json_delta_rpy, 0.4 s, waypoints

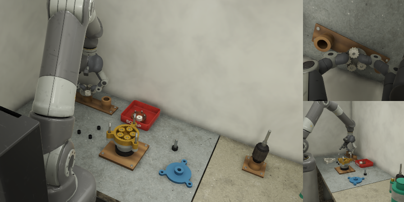R 569 216 83, -1 2 -100, -41 91 2, 19, tips 0 -22 158, 30 121 160, 0 20 160, -30 124 157. Camera -376 -415 853, 77 28 -58, 41 -90 11

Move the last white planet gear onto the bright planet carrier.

{"arm": {"position": {"x": 1.1, "y": -73.7, "z": 20.8}, "rotation": {"roll": 0.0, "pitch": 0.0, "yaw": -0.5}, "thumb": {"thumb_x": 0.0, "thumb_y": 0.0, "thumb_z": 0.2}, "index": {"index_x": 0.0, "index_y": 4.4, "index_z": -3.3}, "middle": {"middle_x": 0.0, "middle_y": -0.6, "middle_z": -0.1}, "ring": {"ring_x": 0.0, "ring_y": 0.4, "ring_z": -0.5}}}
